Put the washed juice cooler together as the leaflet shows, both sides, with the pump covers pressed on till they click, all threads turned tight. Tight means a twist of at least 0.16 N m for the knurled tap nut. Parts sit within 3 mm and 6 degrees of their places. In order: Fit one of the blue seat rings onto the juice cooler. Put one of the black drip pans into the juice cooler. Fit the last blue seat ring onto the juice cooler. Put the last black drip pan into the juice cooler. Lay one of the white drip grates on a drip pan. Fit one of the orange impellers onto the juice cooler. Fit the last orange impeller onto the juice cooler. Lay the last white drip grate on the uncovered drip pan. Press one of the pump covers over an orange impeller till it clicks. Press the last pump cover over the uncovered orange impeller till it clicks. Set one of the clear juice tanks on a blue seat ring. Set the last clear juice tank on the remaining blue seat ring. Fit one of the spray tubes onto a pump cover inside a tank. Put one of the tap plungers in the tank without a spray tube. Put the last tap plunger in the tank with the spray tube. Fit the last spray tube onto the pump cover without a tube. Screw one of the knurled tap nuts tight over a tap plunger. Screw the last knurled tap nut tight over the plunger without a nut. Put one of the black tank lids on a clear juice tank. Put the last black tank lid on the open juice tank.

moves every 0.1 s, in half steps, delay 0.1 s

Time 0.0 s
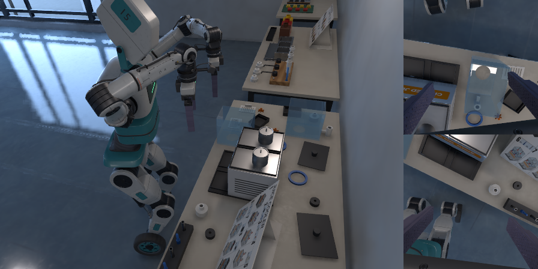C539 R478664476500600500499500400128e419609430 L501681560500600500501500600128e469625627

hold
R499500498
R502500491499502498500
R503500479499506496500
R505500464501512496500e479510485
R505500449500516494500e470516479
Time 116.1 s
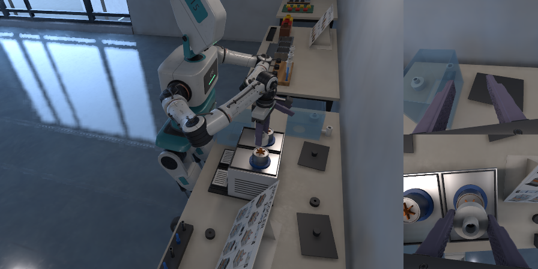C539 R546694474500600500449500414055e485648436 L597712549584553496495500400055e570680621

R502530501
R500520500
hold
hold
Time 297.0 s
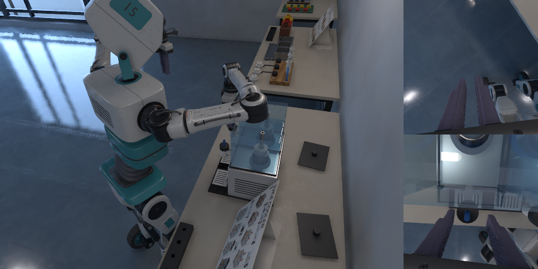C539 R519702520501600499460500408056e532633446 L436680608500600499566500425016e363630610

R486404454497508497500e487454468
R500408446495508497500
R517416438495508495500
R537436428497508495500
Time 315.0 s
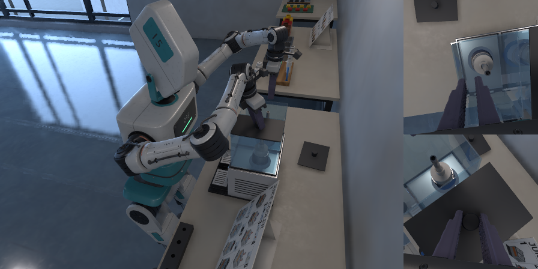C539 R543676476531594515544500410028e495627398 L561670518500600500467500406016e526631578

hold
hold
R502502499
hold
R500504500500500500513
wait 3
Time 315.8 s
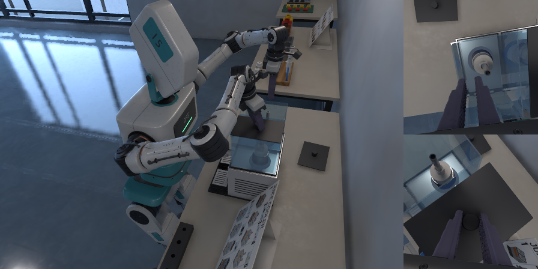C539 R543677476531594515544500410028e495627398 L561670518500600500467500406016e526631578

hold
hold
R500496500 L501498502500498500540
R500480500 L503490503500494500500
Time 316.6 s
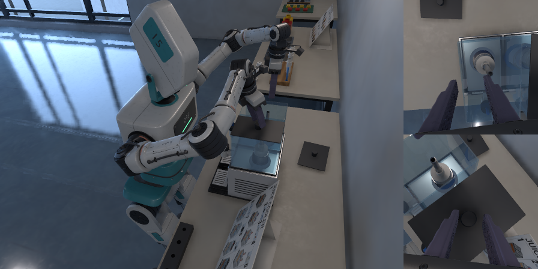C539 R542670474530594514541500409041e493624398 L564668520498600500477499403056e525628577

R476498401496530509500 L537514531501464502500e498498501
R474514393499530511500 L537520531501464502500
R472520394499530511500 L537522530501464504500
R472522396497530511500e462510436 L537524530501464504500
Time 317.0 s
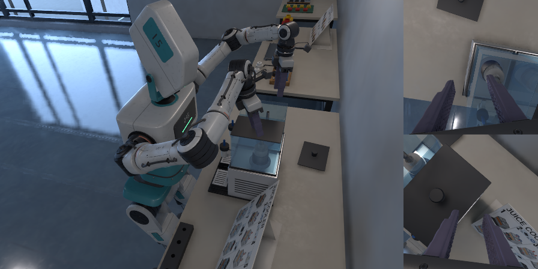C539 R537667454526596506521501402041e487623385 L572670527495600499504499400056e525628578

R473522398497530511500e459510440 L536526528501464502500
R471522400499530511500e458516443 L538528525499464502500
R473522406499528511500e459520447 L539528523499464502500
R480516427500522508500e467516461 L541526520499464504500
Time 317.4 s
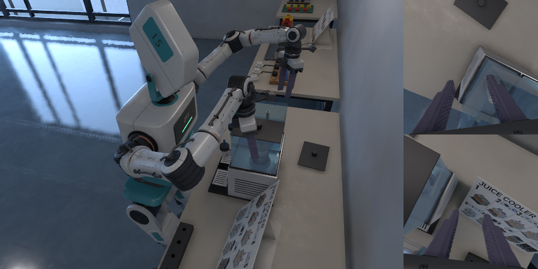C539 R531672431519598500498500400041e477626371 L580676533492600497532499405056e526630577

R487510450500516506500 L542528518499464502500
R493506475 L542530512499464502500
L543528507499464502500
L546528500499464502500
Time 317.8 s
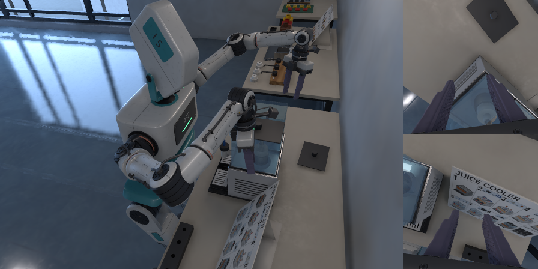C539 R528675419515599498485501401041e472629364 L589682537490599493557500418056e530633574

L547528496499464502500
L545528490498464501500
L545526484498464501500
L544524480496464501500
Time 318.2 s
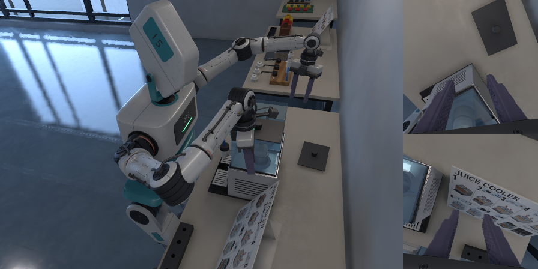C539 R528675419515599498485500401041e472629365 L599689536491599489578500437056e535636567

L544526478496464501500
L541530477496464501500
L539532477496464501500
L537536482498462501500
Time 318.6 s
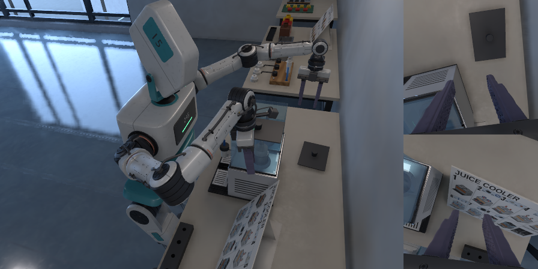C539 R528675419515599498485500401041e472629365 L609695531493598483592500461056e541640556

L535540483498462499500
L531542485496464499500
L530544488496464499500
L526546489496464499500
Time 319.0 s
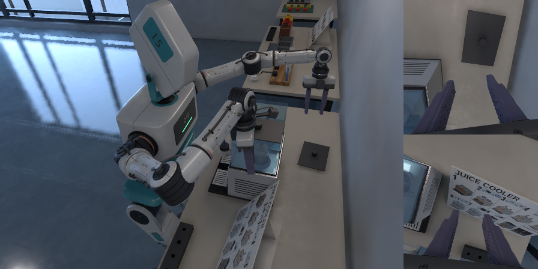C539 R528675419515599498485500401041e472629365 L616703527498598479599500489056e544646550

L523548492496464499500
L519550495496464499500e497514519
L516552498496464499500e496510524
L515552500496464499500
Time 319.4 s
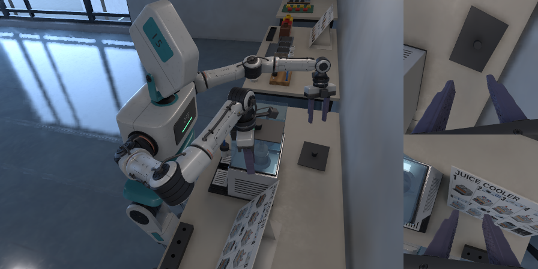C539 R528675419515599498485500401041e472629365 L621714525504597477598500517056e544650552

L513552501495464497500
L513552501497464497500
L511552501497464497500
L511552501495464497500
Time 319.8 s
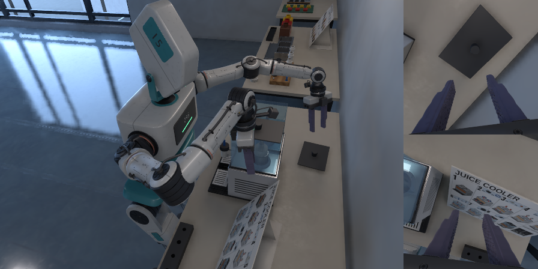C539 R528675419515599498485500401041e472629365 L624726525512596476590500544056e543654558

L511552501495464497500
L511552503498464499500
L511552501497464497500e501508502
L511552501497464497500
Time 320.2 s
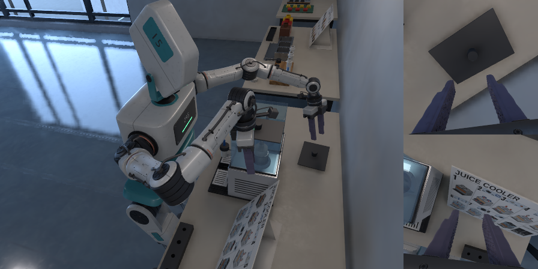C539 R528675419515599498485500401041e472629365 L627738526520595478574500568056e542658561

L511550503497464497500
L509552504497466497500
L509548504497468497500
L507542502499478496500e501524496
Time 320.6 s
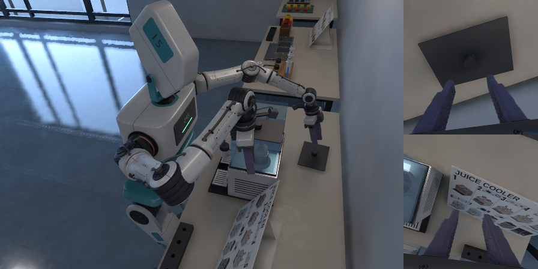C539 R528675419515599498485500401041e472629365 L629749526528594482553500585056e543661560

L504536501499490498500
L501522502500496500500
hold
hold
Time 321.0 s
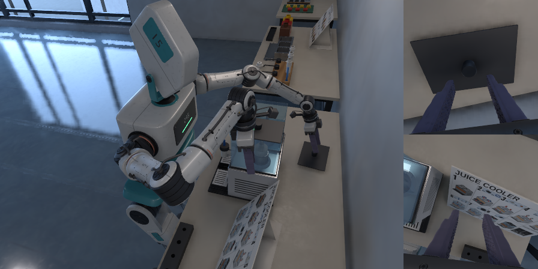C539 R528675419515599498485500401041e472629365 L630757527531594485543500590056e543665559

hold
hold
L498510501
L498522501
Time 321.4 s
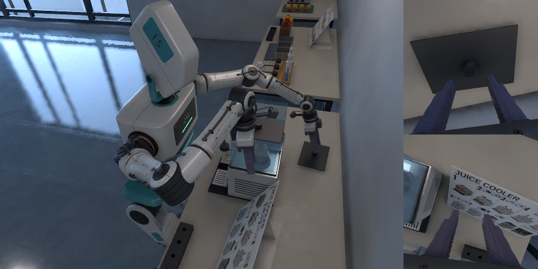C539 R528675419515599498485500401041e472629365 L630757527531594485543500590056e543665559

L498536501
L498544499
L498540501499500498500
L500528500
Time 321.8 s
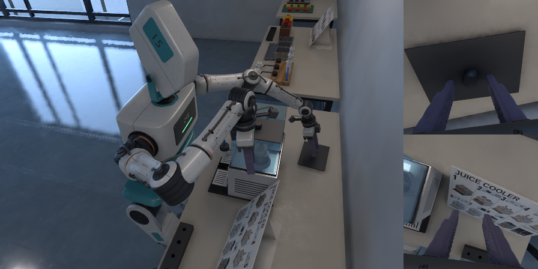C539 R528675419515599498485500401041e472629365 L629765527531594485543500590056e543670557

L501512502
L500504500
L500500500
L500500500500500500460
L500500500500500500460
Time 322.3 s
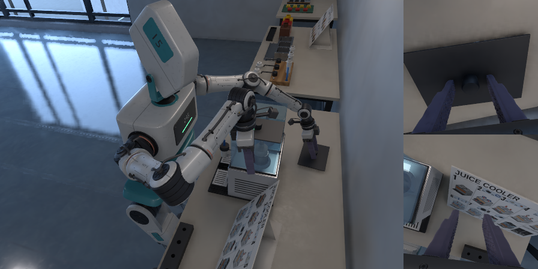C539 R528675419515599498485500401041e472629365 L629768527531594485543500590056e543672556

L500500500500500500460
L500500500500500500460
L500500500500500500471
hold
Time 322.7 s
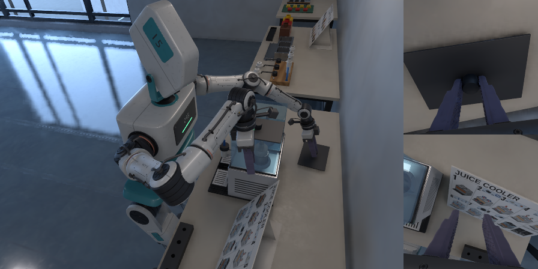C539 R528675419515599498485500401041e472629365 L629768527531594485543500590029e543672556

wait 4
L500482500
L498460501
L497432505500492500500
L494412508500484500500
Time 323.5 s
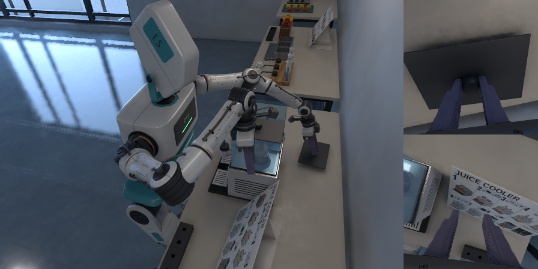C539 R528675419515599498485500401041e472629365 L629762527532594485542500591029e543669558

L492400508501476502500
L492398508501468502500
L494396508500466500500
L494396510500466500500
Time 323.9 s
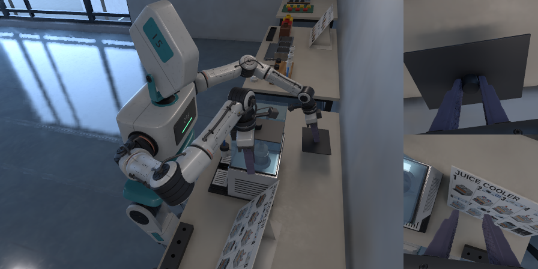C539 R528675419515599498485500401041e472629365 L628740529534594493522500597029e541656565

L492398510498466501500e490460511
L492398508498466501500
L492398508500466500500
L491396506501466502500
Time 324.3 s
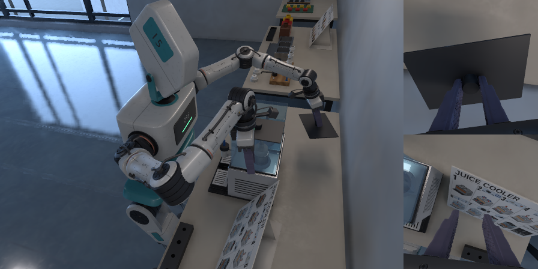C539 R528675419515599498485500401041e472629365 L626717531535594501496501600029e538645568

L485398504501464502500e492452484
L474400503500464500500e488448487
L463404500502466499500e483452492
L453410496500466500500e482454494
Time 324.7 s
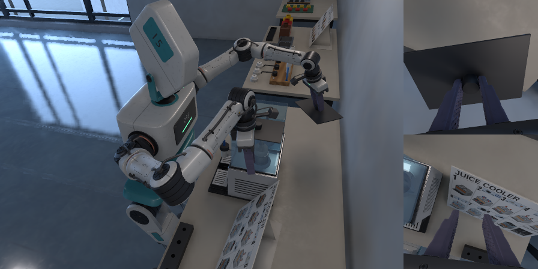C539 R528675419515599498485500401041e472629365 L621695532533594510469501595029e536635565

L442418491500466500500e481456497
L430426487501466502500e479458497
L421436484501466502500e477460500
L416448479501466502500e477464500
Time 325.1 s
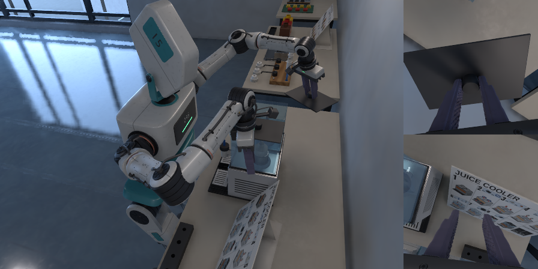C539 R528675419515599498485500401041e472629365 L608677530530594519445501583029e531625565

L408460475501466502500e477468500
L405470469499466502500e479470497
L402480466498466501500e476466494
L400490465501466502500e477466490
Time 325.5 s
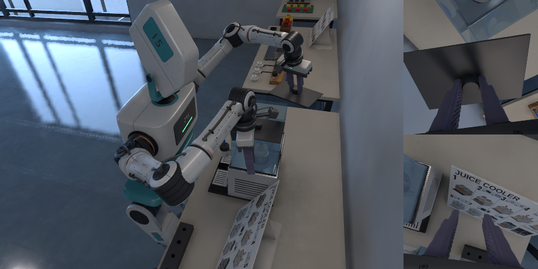C539 R528675419515599498485500401041e472629365 L587668524524594526425501566029e526618565

L400498465501466502500e482472486
L401504462499466502500e486476485
L403506462499466502500
L412506465499468502500
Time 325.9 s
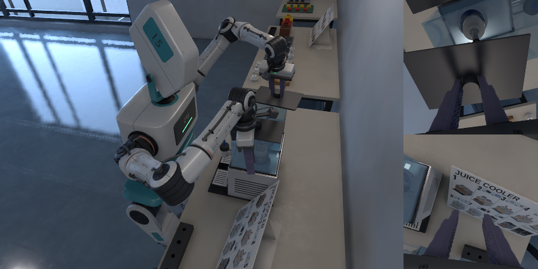C539 R528675419515599498485500401041e472629365 L566668517517593532410501544029e521611563

L440516477499480502500
L472524487499490502500
L490518494
hold
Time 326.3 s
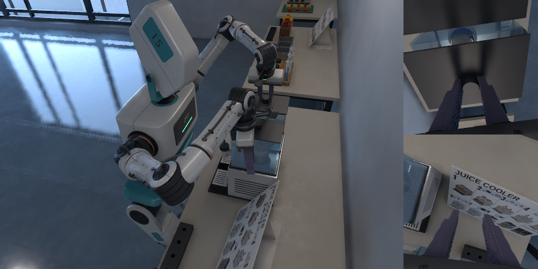C539 R528675419515599498485500401041e472629365 L555671512512594533405501531029e520608560

hold
hold
L499508498
L497516497
L498520499502502499500
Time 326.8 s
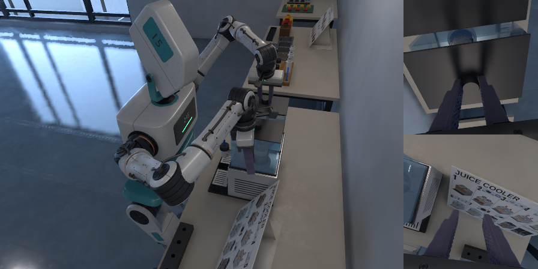C539 R528675419515599498485500401041e472629365 L554672512511594533405501531029e520609560

L498520499
L499518498
L500514500
L500508500
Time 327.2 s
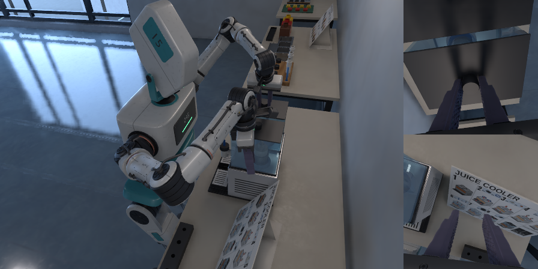C539 R528675419515599498485500401041e472629365 L554677512512593534405501532029e522610560

hold
hold
L500504500498500501513
hold
hold
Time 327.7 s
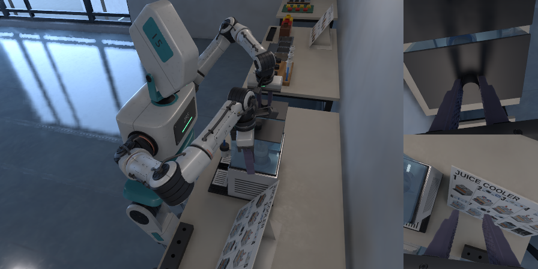C539 R528675419515599498485500401041e472629365 L554677512512594533405501532029e522610560

hold
hold
L500502500500500500500
L500496500
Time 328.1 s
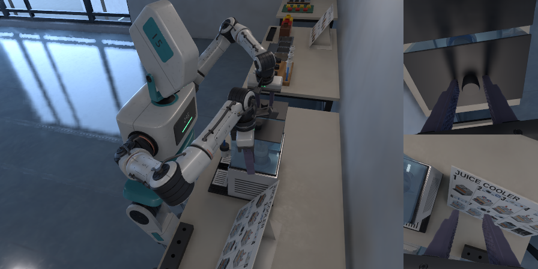C539 R528675419515599498485500401041e472629365 L554678512512594533405500532042e522610561

L500480500
L501460504e485484498
L505442519
L513432540500500500518
